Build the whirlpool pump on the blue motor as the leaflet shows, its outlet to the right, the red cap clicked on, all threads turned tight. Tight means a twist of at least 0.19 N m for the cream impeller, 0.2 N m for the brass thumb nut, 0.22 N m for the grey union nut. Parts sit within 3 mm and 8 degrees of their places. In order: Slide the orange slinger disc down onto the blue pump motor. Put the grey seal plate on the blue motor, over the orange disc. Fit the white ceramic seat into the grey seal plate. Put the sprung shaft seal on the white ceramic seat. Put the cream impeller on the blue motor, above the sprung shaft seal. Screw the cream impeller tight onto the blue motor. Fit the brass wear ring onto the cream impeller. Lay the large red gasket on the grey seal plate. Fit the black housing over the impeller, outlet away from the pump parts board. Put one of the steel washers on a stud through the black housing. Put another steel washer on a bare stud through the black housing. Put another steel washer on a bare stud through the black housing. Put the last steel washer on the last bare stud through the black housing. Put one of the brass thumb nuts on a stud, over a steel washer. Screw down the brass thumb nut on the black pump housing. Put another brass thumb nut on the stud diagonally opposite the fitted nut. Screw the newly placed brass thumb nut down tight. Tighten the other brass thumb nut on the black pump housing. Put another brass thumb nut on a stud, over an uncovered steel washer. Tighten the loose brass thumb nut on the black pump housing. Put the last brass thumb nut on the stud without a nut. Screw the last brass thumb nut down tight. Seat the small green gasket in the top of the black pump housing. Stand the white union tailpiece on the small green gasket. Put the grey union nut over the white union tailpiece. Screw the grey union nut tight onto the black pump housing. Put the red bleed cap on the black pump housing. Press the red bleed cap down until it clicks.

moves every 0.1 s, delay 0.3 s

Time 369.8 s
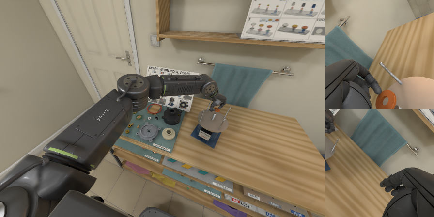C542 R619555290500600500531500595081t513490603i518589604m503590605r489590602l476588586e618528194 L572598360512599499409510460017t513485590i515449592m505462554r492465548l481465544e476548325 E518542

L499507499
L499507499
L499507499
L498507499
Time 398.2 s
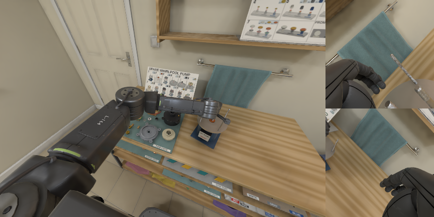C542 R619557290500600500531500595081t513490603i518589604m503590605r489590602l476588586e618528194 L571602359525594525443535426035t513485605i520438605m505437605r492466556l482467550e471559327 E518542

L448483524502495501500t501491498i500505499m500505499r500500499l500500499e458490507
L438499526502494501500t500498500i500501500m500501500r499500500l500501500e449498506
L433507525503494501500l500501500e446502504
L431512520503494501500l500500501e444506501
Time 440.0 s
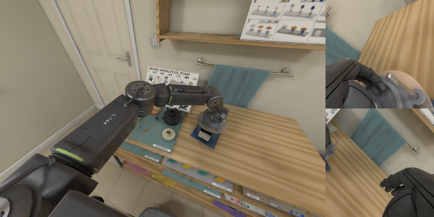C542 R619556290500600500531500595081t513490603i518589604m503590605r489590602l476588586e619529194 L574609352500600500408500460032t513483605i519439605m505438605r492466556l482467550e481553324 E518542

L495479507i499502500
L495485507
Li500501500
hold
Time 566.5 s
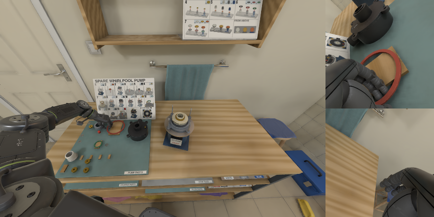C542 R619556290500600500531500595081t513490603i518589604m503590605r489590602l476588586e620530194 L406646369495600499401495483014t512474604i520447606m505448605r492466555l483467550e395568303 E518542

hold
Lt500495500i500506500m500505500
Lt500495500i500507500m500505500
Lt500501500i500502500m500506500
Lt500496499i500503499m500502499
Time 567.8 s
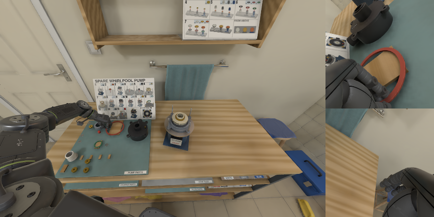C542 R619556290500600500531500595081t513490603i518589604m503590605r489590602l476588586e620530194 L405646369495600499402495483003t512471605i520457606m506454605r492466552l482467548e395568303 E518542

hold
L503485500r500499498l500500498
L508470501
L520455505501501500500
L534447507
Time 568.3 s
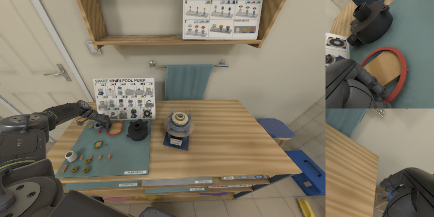C542 R619556290500600500531500595081t513490603i518589604m503590605r489590602l476588586e620530194 L406646369495600499402495483003t512471605i520457606m506454605r492466550l483466545e395568303 E518542

L545444509500502501500
L552444510500502501500
L556445509t504488496m499505498r500499499l500499500e503481506
L558445507500502500500
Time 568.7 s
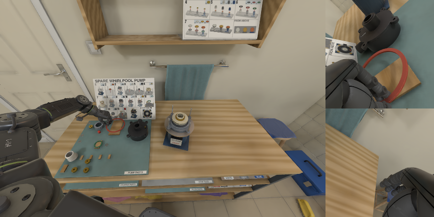C542 R619556290500600500531500595081t513490603i518589604m503590605r489590602l476588586e620530194 L410636370495600499401495484003t512471605i520457606m506454605r492465549l482466544e392564301 E518542

L559446505500503500500
L560448502
L562450500500503500500
L564452498500503500500
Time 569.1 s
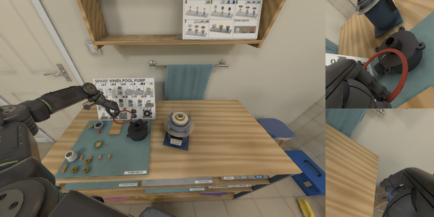C542 R619556290500600500531500595081t513490603i518589604m503590605r489590602l476588586e620530194 L426619373494600500401494486003t512471605i521457606m506454606r492464548l482466544e392558302 E518542

L565454495500503501500
L566456493500503501500e523483521
L567459489e523482519
L568462486500503500500e526480520
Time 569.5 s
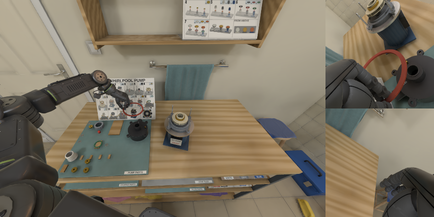C542 R619556290500600500531500595081t513490603i518589604m503590605r489590602l476588586e620530194 L445604374493600500401493489003t513471605i521457606m506454606r492464548l482466544e396554307 E518542

L569465482500503500500e528482520
L569468479500503500500
L569472475500503501500
L569476471500503501500
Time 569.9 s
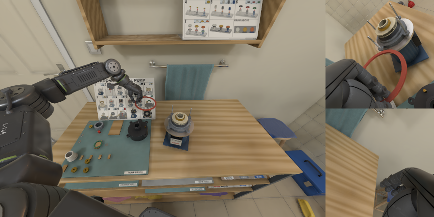C542 R619556290500600500531500595081t513490603i518589604m503590605r489590602l476588586e619529194 L466591371492600500401492492003t513471605i521456606m506454606r492464548l482466544e402548313 E518542

L569481467500504501500
L567486465e535486516
L558498466499503500500e531490513
L546511471e524496510
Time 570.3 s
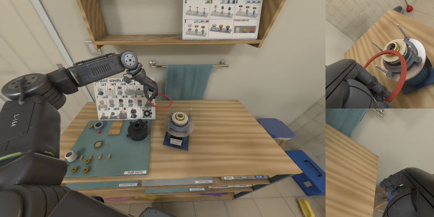C542 R619556290500600500531500595081t513490603i518589604m503590605r489590602l476588586e619529194 L487582365490600500401490495003t513471605i521456606m506454606r492464548l482466544e412543318 E518542

L529523480e515504507
L515528488500501499500
L505523494
hold
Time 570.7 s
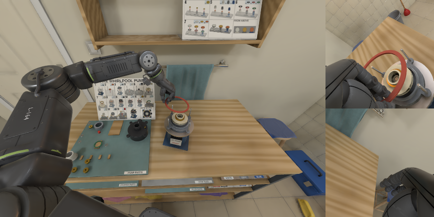C542 R619557290500600500531500595081t513490603i518589604m503590605r489590602l476588586e619530194 L506580355489599500401489498003t513471605i521456606m506454606r492464548l482466544e422540323 E518542

L499505499
hold
hold
hold
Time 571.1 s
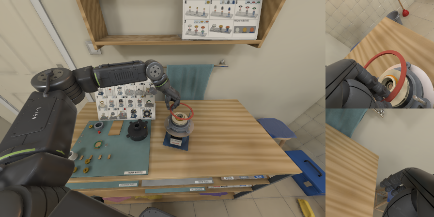C542 R619557290500600500531500595081t513490603i518589604m503590605r489590602l476588586e619530194 L510587352490599500401490499003t513471605i521456606m506454606r492464548l482466544e424542324 E518542

hold
hold
L498500499
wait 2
L498499499
hold
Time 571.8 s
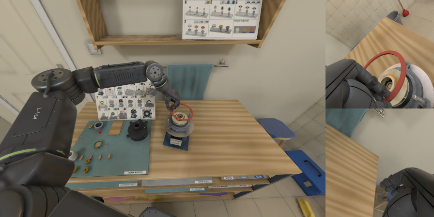C542 R619557290500600500531500595081t513490603i518589604m503590605r489590602l476588586e619530194 L510588352490599500401490499003t513471605i521456606m506454606r492464548l482466544e423543324 E518542

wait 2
L501499502499500502500
L502499503499500504500
L504499505498500506500
L504499504498500506500
L502499503t502488497i498504498
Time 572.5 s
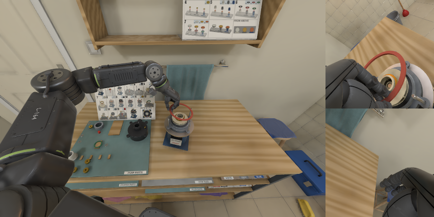C542 R619557290500600500531500595081t513490603i518589604m503590605r489590602l476588586e619530194 L510588352490599500401490499003t513471605i521456606m506454606r492464548l482466544e423543324 E518542

hold
hold
hold
hold
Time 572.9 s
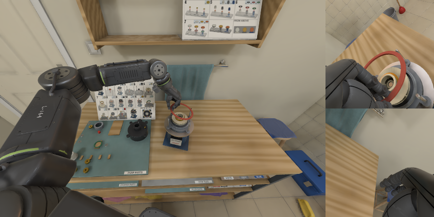C542 R619557290500600500531500595081t513490603i518589604m503590605r489590602l476588586e619530194 L511588354484599498401484499003t513471605i521456606m506454606r492464548l482466544e428542325 E518542

hold
L500500499
L500502499
L500504499
L499506499500500501500
L499507499500500502500
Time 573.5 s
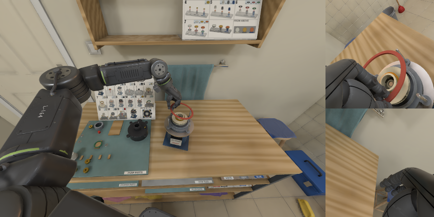C542 R619557290500600500531500595081t513490603i518589604m503590605r489590602l476588586e619530194 L511588354483599497401483499003t513471605i520456606m506454606r492464548l482466544e428542326 E518542

L500507499500500504500
L501507499500500506500
L503507499500500508500
L504507499500500511500
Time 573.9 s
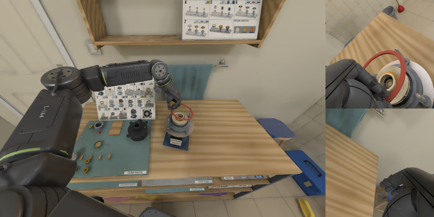C542 R619557290500600500531500595081t513490603i518589604m503590605r489590602l476588586e619530194 L511589354482598497402482499003t513471605i520456606m506454606r492464548l482466544e429542326 E518542

L505507499500500512500
L505507499500500513500
L505507499500500512500e526491503
L504506499500500512500e526490502
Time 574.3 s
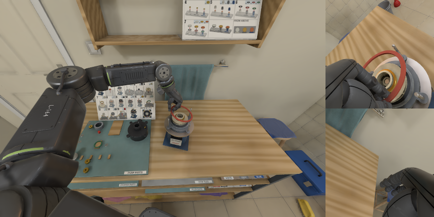C542 R619557290500600500531500595081t513490603i518589604m503590605r489590602l476588586e619530194 L512592354475597497403475499003t513471605i520456606m506454606r492464548l482466544e432542327 E518542

L503505499501500510500t501487496i500503499e523489501
L502504499501500508500e518490500
L501503500501500505500e513490499
L500503499500500503500
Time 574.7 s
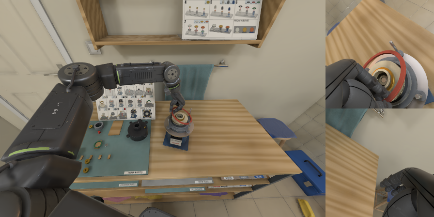C542 R619557290500600500531500595081t513490603i518589604m503590605r489590602l476588586e619530194 L513594354462593497407462500003t513471605i520456606m506454606r492464548l482466544e440539328 E518542

L499503500500500502500e508493499
Le506494499
L499502499
L499502499
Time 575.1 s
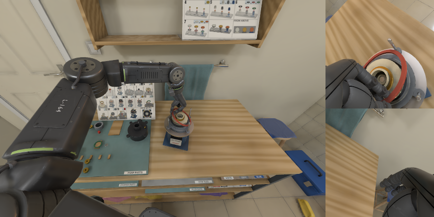C542 R619557290500600500531500595081t513490603i518589604m503590605r489590602l476588586e619530194 L514595354455589497410455499003t512471605i520456606m506454606r492464548l482466544e445536328 E518542

L499503499
L499503499
L499503499
L499503499
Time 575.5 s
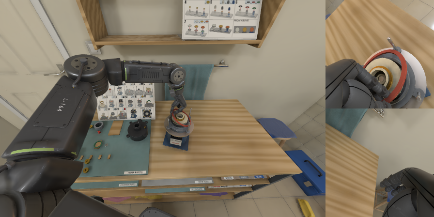C542 R619557290500600500531500595081t513490603i518589604m503590605r489590602l476588586e619530194 L514596354454589497411454499003t512471605i520456606m506454606r492464548l482466544e446535328 E518542

hold
L498502499
L498502500
hold
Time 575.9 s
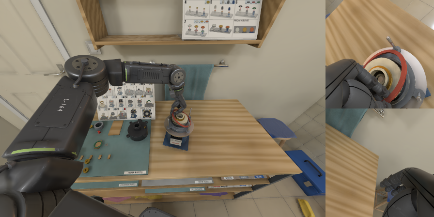C542 R619557290500600500531500595081t513490603i518589604m503590605r489590602l476588586e619530194 L514597354455589497411455499003t512471605i520456606m506454606r492464548l482466544e446535328 E518542

hold
hold
Lt502491498i499502499m499503499
Lt501497500i500501500m500501500
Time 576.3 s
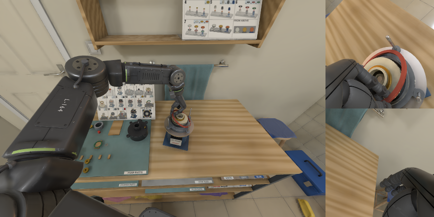C542 R619557290500600500531500595081t513490603i518589604m503590605r489590602l476588586e619530194 L514598354455589497411455499003t512471605i520456606m506454606r492464548l482466544e446536328 E518542

Lt500501500i500499500m500499500
Lt500501500i500498501m500498500
Lt500501499i500497500m500497499
Lt500502499i500495501m500496500
Lt500505499i499492500m500492500r500500501l500500501
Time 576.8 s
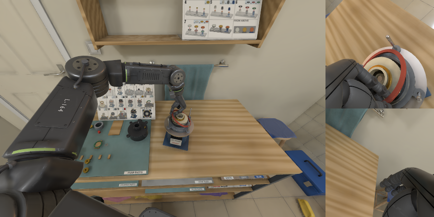C542 R619557290500600500531500595081t513490603i518589604m503590605r489590602l476588586e619530194 L514598354455589497411455499005t512472606i520456606m506454606r492464548l482466544e446536328 E518542

Li500491500m500490501r500500503l500501503
Lt501501500i500495499m500489501r500502505
Lt501498500i500498499m500490502l501502503
Li500500499m500490502r499500503l501501503
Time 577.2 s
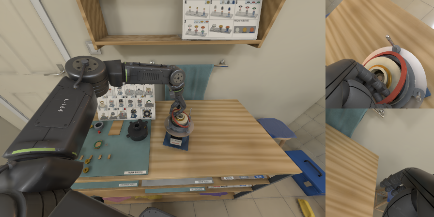C542 R619557290500600500531500595081t513490603i518589604m503590605r489590602l476588586e619530194 L514598354455589497411455499010t512475605i520451607m505453604r492464548l482466544e446536328 E518542

L500501499m500490503r500500502
Lt500499500r500500502
Lm500490503l500500501
L499499499l500500501
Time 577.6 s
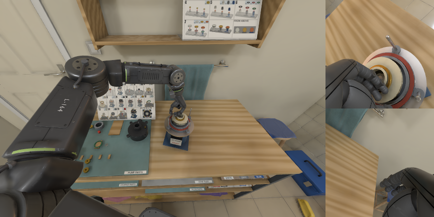C542 R619557290500600500531500595081t513490603i518589604m503590605r489590602l476588586e619530195 L514598354455589497411455499015t513475605i520447605m505449603r492466553l483468548e446536328 E518542

L499492499i500501500m501490503
L499484499m501490503r500500501e502488497
L499475499e503481495
L499471499m500502500e504478494
L499477499m500507499e504483495
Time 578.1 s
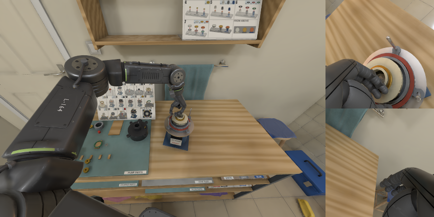C542 R619557290500600500531500595081t513490603i518589604m503590605r489590602l476588586e619530194 L514597354455589497411455499017t513474605i520447605m505443606r492466555l482467550e446535328 E518542

Lm500508498
hold
hold
hold
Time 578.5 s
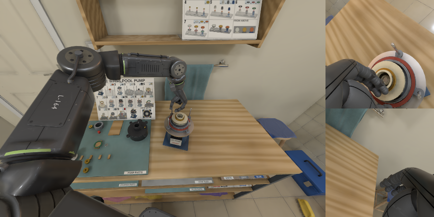C542 R619557290500600500531500595081t513490603i518589604m503590605r489590602l476588586e619530194 L514589354455589497411455499017t513474605i520448605m506443606r492466556l482467550e446530326 E518542

hold
L492501499502496499500t500503499i500496500m500497500
L484503500504491497500t500509499i500491500m500492500
L475507501507486496500t500514500i500486500m500486500
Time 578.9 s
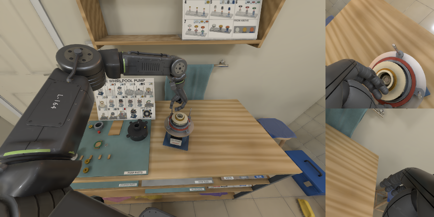C542 R619557290500600500531500595081t513490603i518589604m503590605r489590602l476588586e619530194 L514589354455589497411455500015t513474605i520448605m506447605r492466556l482467550e447528326 E518542

L469510501509482494500t500517500i500483500m500483500
L466513501510480493500t500517500i500483500m500484500
L466514500510478493500i500489500e460495488
L466515500509478493500e462496487
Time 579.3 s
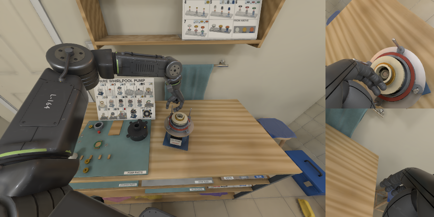C542 R619557290500600500531500595081t513490603i518589604m503590605r489590602l476588586e619530194 L509590354457590497410457489034t513484604i520437605m506437605r492466556l482467550e442528325 E518542

L466515499509477493500
L466515499508477493500e463506488
L467515499508477493500e462514489
L468515500507477493500e463521490
